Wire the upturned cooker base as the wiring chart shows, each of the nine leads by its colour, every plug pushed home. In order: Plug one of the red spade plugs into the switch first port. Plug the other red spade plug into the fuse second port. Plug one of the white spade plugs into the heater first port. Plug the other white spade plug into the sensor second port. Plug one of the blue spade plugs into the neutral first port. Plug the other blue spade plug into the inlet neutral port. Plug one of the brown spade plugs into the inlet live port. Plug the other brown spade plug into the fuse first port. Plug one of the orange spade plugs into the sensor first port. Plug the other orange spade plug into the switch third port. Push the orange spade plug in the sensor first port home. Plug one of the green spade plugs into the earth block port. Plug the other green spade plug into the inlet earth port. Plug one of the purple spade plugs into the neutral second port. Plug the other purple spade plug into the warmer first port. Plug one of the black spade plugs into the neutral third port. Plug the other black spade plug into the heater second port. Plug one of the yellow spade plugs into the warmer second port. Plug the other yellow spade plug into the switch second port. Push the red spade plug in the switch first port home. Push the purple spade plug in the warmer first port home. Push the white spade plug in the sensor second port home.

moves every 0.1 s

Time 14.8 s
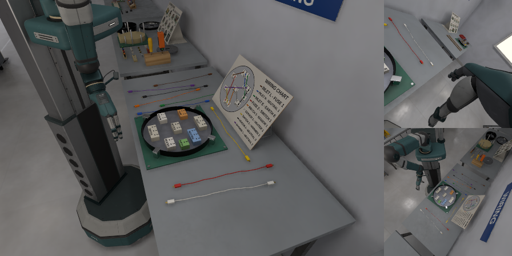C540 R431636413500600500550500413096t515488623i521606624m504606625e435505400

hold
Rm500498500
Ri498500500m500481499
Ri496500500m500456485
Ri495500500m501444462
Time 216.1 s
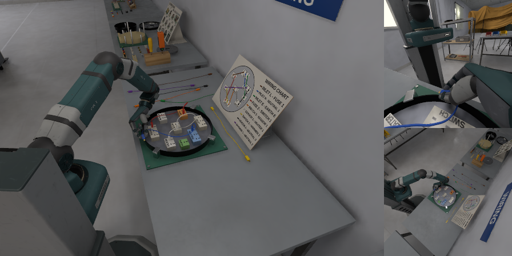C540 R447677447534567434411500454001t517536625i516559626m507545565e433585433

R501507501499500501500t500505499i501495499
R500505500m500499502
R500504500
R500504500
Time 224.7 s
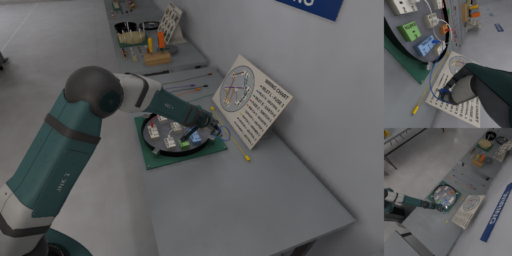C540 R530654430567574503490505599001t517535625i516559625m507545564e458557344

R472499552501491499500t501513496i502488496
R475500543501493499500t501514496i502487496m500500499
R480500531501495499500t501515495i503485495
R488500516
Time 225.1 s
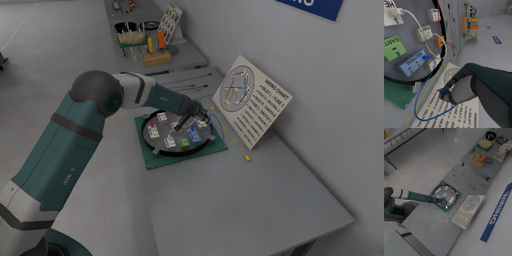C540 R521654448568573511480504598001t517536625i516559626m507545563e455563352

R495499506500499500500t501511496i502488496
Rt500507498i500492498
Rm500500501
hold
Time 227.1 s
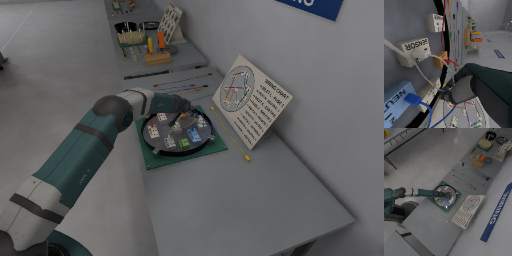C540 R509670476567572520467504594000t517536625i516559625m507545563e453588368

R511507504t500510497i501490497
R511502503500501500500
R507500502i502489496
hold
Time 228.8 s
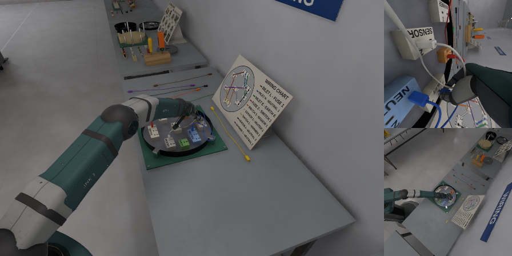C540 R513674478567572519470503595000t515537625i516560626m507545563e455595369

Rt502517494i503482494
Rt502519493i503481493
Rt502521492i503479491
hold
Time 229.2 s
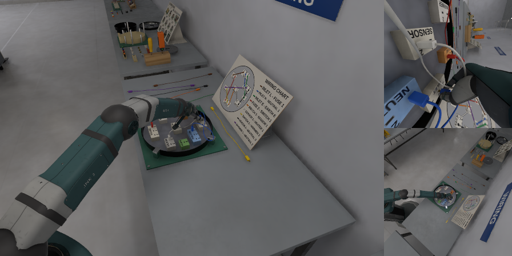C540 R513675478567572519470503595000t515537625i516559626m507545563e455595369

Rt503524490i505476489
R501502499502502501500t503528487i505472487
R502502498504503502500t504529487i506471487
R502504498505504503500
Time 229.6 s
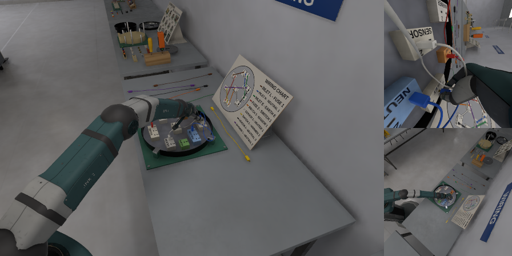C540 R513675477566572520471500596000t515538624i516559626m507545563e455595369

R502505498506504503500
R501507498506504503500
R501508498505503503500
R501509499504503503500
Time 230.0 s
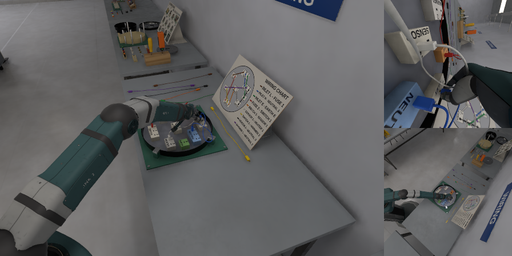C540 R513675477564573523477490597000t514538624i515560626m507545563e456594369

R502510499503503503500
hold
hold
hold
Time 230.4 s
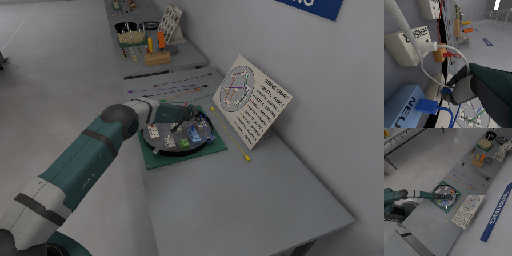C540 R513676477563574524479486597000t511539624i515560626m507545563e456595369

hold
hold
R501505499t507525489i505473487m500500501
R501503500t506512495i503484493m500500502
R501503500t504498499i500497498m499499506
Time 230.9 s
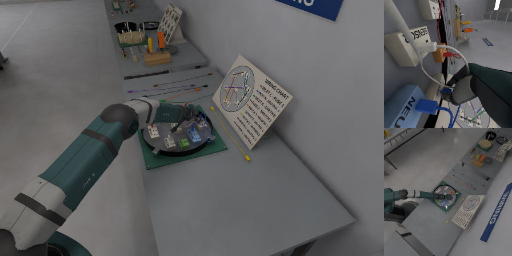C540 R513676477563574524479487597000t511539624i516560626m507545564e456594369

R500503499500499499500t504492501i499502500m499499510
R499500500499496493500t504492501i499503500
R498495502498493488500t503493501m500500505
R498494502498494490500t501496501m500500502
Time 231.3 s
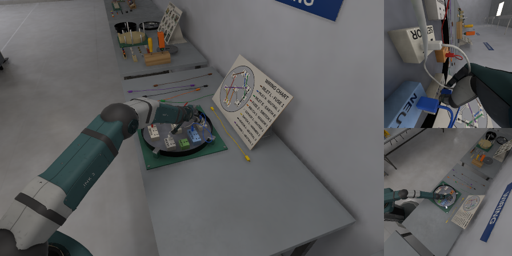C540 R513675478568569526473490596007t516531624i515563625m506544573e455594369

Rt499500500
Rt499502500i500499500m500500501
hold
hold
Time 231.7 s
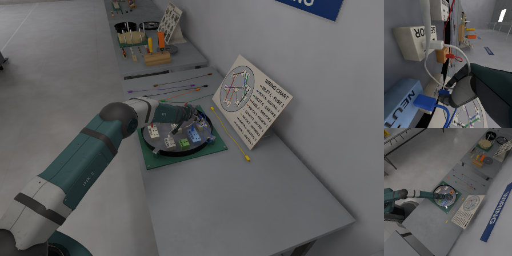C540 R513675478570566527470492595007t515531625i515562625m506544574e455593369

Rt500506500i501495500
hold
Rt500505500i501495500
Rt500505499i500495499
Rt501516495i502485495m500500498
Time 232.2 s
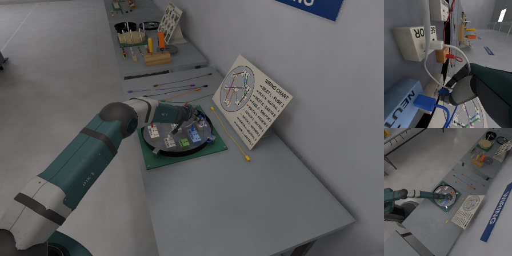C540 R513675478570566527471492595002t515535625i516559626m506544574e455593369

Rt503525490i504476490m500500497
Rt503528488i505473487m500500497
Rm500500497
Rm500500497
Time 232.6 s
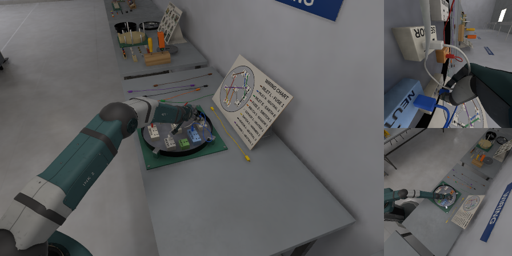C540 R513675478570566527471492595000t514536624i517558626m506544570e455593369

Rm500500497
Rm500500497
R500501500503501501500t504528487i504472486m500500497
R501502499507503503500
R502504498509504504500t504529487m500500497
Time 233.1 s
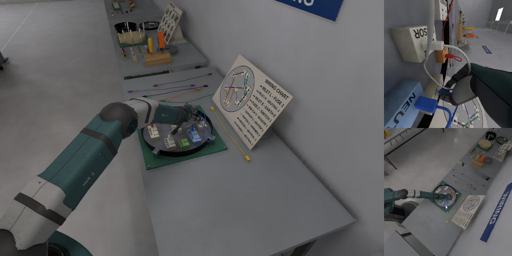C540 R513675478569566529473487595000t514537624i517558626m506544566e455593369

R502505499508504504500
R501507499506503503500
R501508499505502503500i504471486m500501498
R501508498
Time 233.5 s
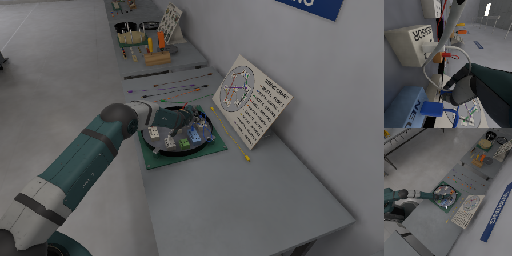C540 R513676478567566533478476594000t510538624i517558626m506544564e456594369

R501507499501501501500
hold
hold
R501506499
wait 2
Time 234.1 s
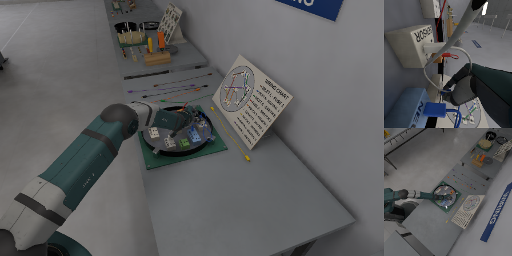C540 R513676478567566533478474594000t509539623i516559626m506545563e456594369

R501504500t508524490i504473487m500500501
R500502500t507512496i502485494m500499505
Rt506497500i499499498m500499509
R501501501496499500500t506492501i499504499m500499506
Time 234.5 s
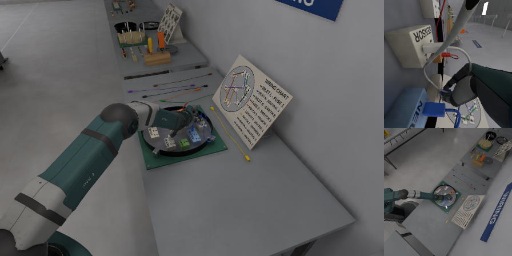C540 R513676477567567533478475594001t511536624i516560625m506544569e456594369

R501492504484497501500t506492501i499504500
R501483506473494502500t504494501i499504500m500500502
R500480503479495502500t501498500i499502500m500500502
R499488500491498501500m500500502
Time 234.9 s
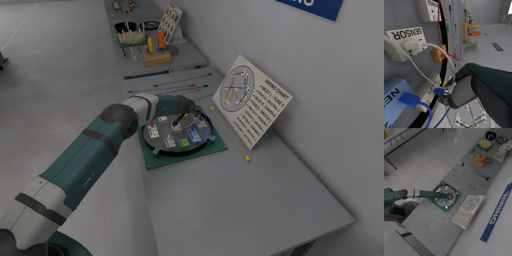C540 R514671478564575518473500596009t516530624i515563625m506544572e455594369

R500494500t499501500m500500502
Ri500499500
R500500500500500500500
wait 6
Rt500505500i501496500
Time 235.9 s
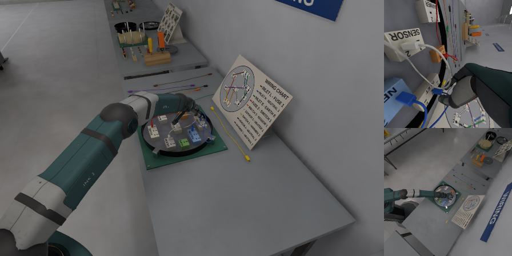C540 R513670478564575518473501596008t515530624i515563625m507544574e455594369

hold
Rt500505500i500496500
Rt500505500i500496500
Rt500505500i500496500
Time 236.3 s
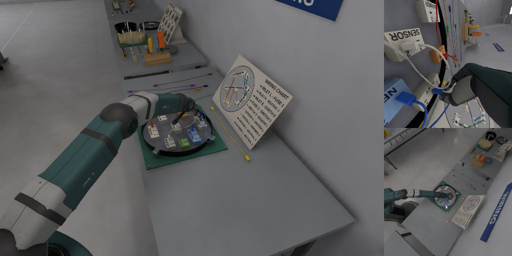C540 R513670478564575518473501596000t515536625i516558625m507544574e455594369

Rt500505500i501496500
Rt500501500i501496500
R500501500i501495500
Ri500495500
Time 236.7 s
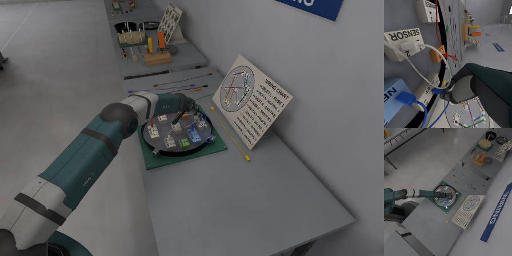C540 R513670478564575518473501596000t515538625i517555626m507544574e455594369

Ri500494499
Ri501494498
Rt501507498i501494498
Rt501512496i502490496m500500497
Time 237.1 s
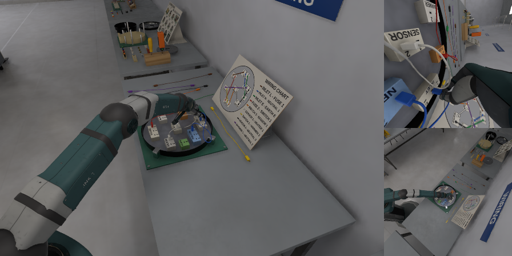C540 R513670478564575518473501596000t515537625i517552626m506544574e455594369

Rt502516494i503486494
Rm500500497
Rt501515495m500500497
Rm500500497
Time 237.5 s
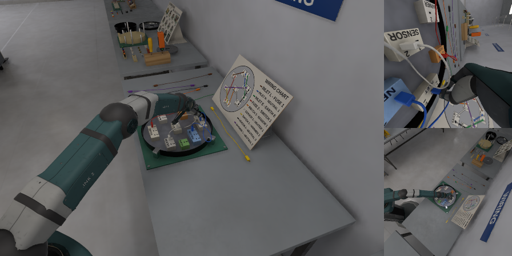C540 R513669479564575518473500596000t517538625i520552626m507544570e455594369

Rm500500497
Rm500500497
Rm500500497
R500504499m500500497
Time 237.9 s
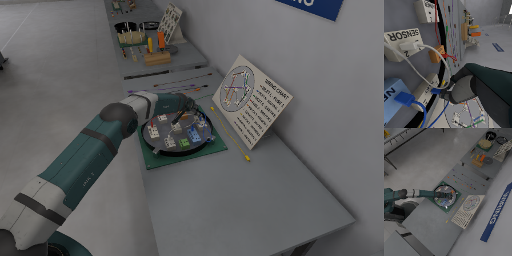C540 R513669479564575518473500596000t517539625i520552626m507544566e455594369

R500507498m500500497
R500510498m500501498
R501512498m500501498
R501512498
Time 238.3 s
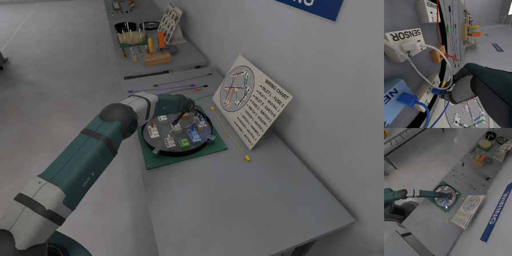C540 R513670478564574519473500596000t517539625i520552626m507545563e455594369

R500513497
R500514497
hold
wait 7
R500510498
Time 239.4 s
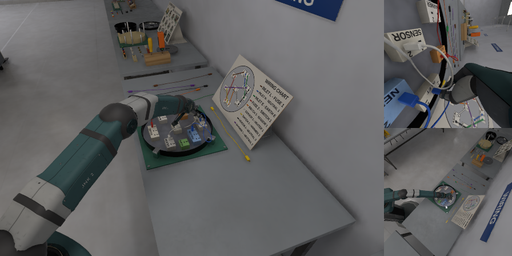C540 R513670478565574519473499596000t517539625i519552626m507545563e455594369

R500506499t500511496i500489496m500500501
R500504499t499500499i498499499m500499506
R500503499t498491500i497511500m500498508
R500502499t499489500i498516500m500500506
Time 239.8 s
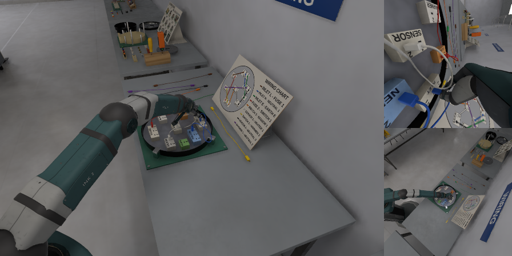C540 R513671478564575518473500596000t516537624i518553625m507544568e455593369

Rt499487500i497517499m500500506
Rt500494500i498510500m500500502
R500498500i498502500m500500502
R497496500m500500502
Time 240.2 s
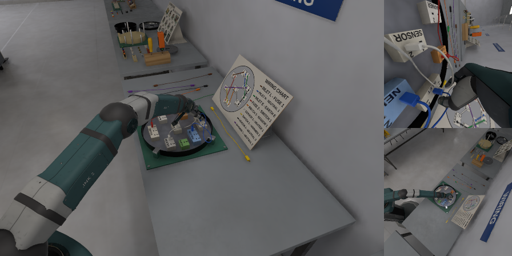C540 R513671478564575518473501596015t515526624i515569625m507543572e455593369

R492491499500499500500i500498500
R486482497500499501500
R486473495500500502500
R504472492500504504500i500499500
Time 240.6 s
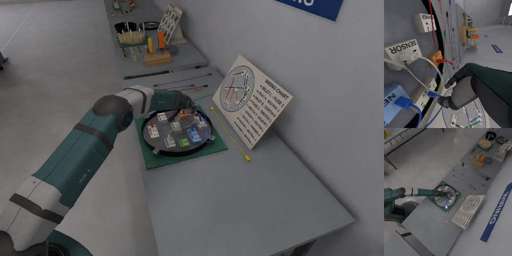C540 R508664477563576518472500596014t515526624i515568625m507543574e453586367

R526476489498508506500
R545482486497511508500
R551486484497513508500
R545490485498511507500
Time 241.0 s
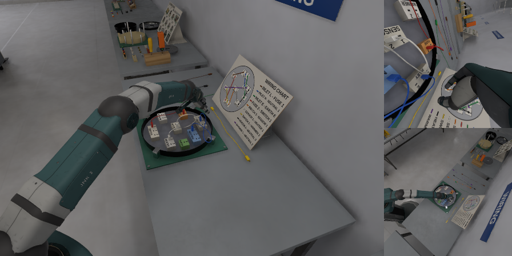C540 R523656471557582508486501599014t515526624i515567625m507543574e459587365

R533493488499508505500
R518497492
R507498497
R502499499500500500500
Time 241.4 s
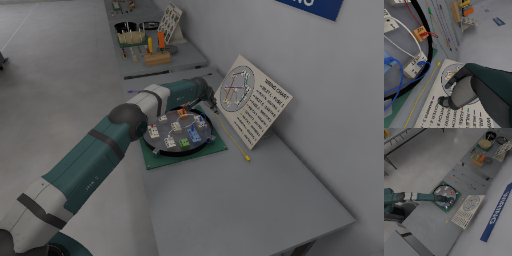C540 R531654468554584503493502600014t515526624i515567625m507543574e463591364

hold
hold
hold
B499500501
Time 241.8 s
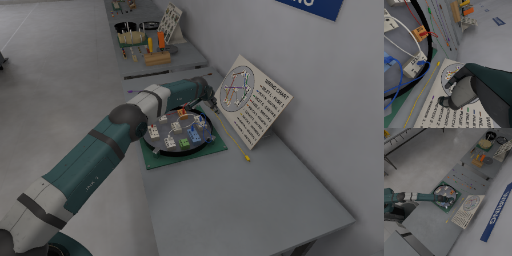C540 R532654468554584502493502600014t515526624i515567625m507543574e463591364

B494500509
B484500526
R499499499 B472499548
R497498499 B464497569
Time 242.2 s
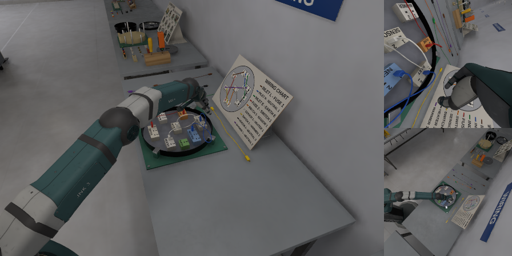C540 R517655467553585506487502599014t515526624i515567625m507543574e457592360

R496498500 B459496579
R499500501 B458496578
B461496571
B469497560
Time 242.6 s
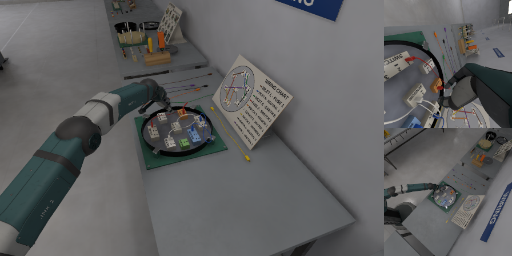C540 R474654468551584516468501595014t515526624i515567625m507543574e436592352

R500501501 B478497542
R502501501 B490498521
R503501500 B501498506
B512498501
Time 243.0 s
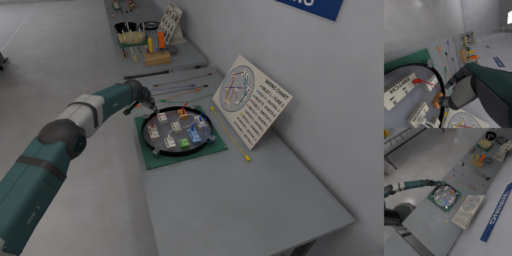C540 R462654469550584519462502593014t515526624i515567625m507543574e428592348

B521498502
B530498505
B538498509
R501501501 B546499513
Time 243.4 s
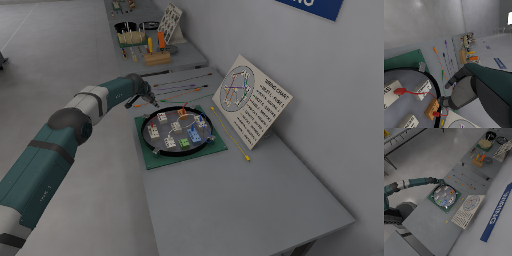C540 R459654482550584520461502592014t515526624i515567625m507543574e428592360

B553499516
B559499517
B564499518
B568500521
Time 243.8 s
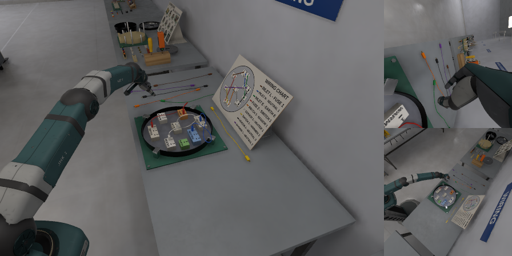C540 R451654509549584522458502591014t515526624i515567625m507543574e424592384

R499500500 B571500523
B573501523
B575501524
B575501524
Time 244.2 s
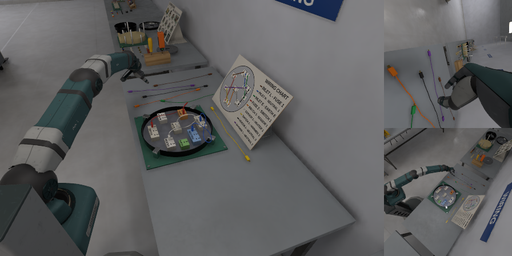C540 R437654541548584524453502588014t515526624i515567625m507543574e418591414

B574501522
R500500500 B571502522
B568502522
B564502519
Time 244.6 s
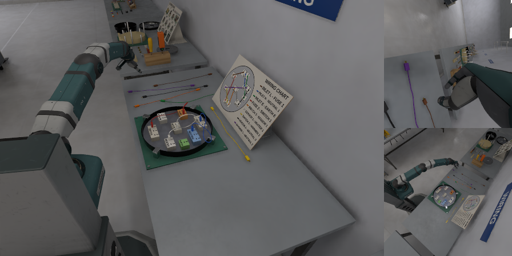C540 R422654571546584527448502585014t515526624i515567625m507543574e410592444

R501500500 B558502516
B551501514
B544501511
B537501509
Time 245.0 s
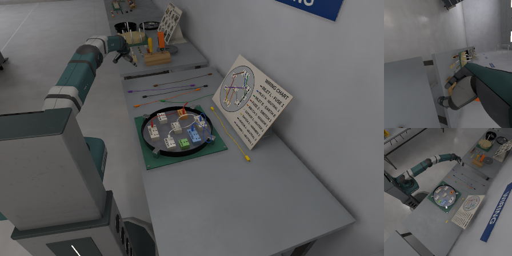C540 R411655592545584528445502583014t515526624i515567625m507543574e403592466

B529501508
B520501504
B511501501
hold
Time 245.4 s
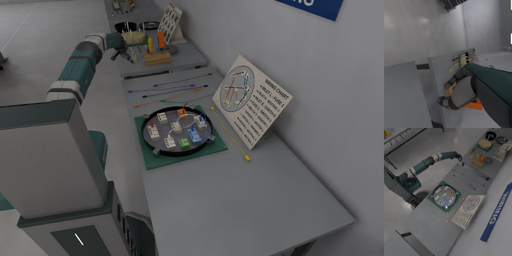C540 R406655599545584529443502582014t515526624i515567625m507543574e399592475

hold
hold
hold
hold
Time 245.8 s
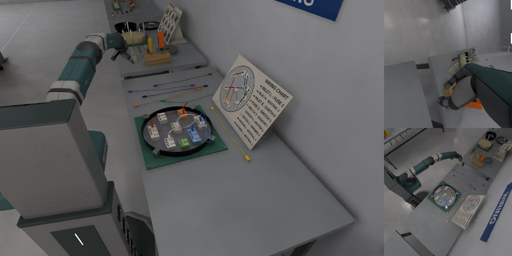C540 R407655599545584529444502583014t515526624i515567625m507543574e400592475

hold
R508504496500501500500 B500500500
R518509492500503500500
R532516486501505500500
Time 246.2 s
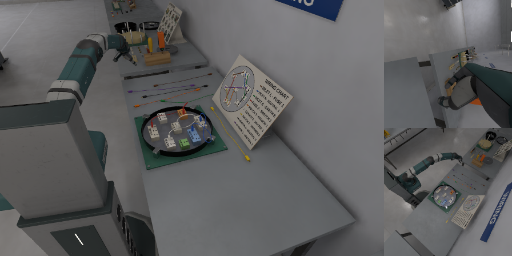C540 R412657597546584528446501584014t515526624i515567625m507543574e401590474

R541521481501506500500
R545524478501507500500
R545524477501507500500
R543526477500506500500
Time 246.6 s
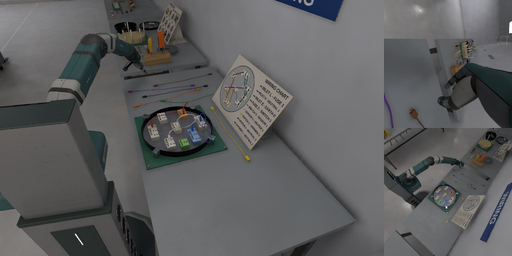C540 R430667588548584525454500589014t515526624i515567625m507543574e408584472

R539526479500506500500
R528529486500504500500
R517530493500502500500
R509526498500501500500
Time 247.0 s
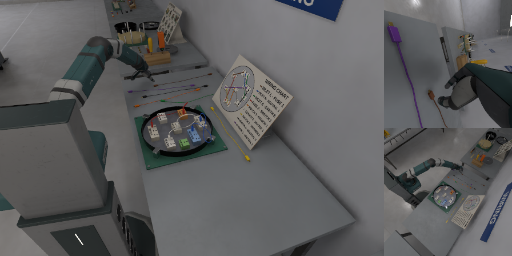C540 R440679583550584522459500591014t515526624i515567625m507543574e413586472

R505518500
R502508501
hold
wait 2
R500500500500500500500
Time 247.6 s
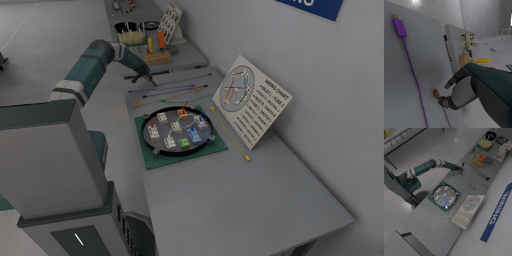C540 R440682583550584522459500591014t515526624i515567625m507543574e414589473

hold
hold
R503504501t500503500i500498500
R506509503500501500500t501507499i501493499m500500498
R508514503t500502499i500497499m499500500
